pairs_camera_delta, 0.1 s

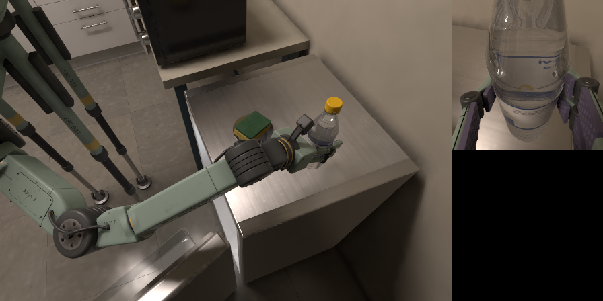R 225 -27 629, 75 -21 62, 58 66 -48, 60. Camera 1491, -6 -56 -83

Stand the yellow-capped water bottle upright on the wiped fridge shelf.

position x=-40 y=+3 z=-8 rotation rx=+0.0 ry=+0.3 rz=+0.4 grip=-8
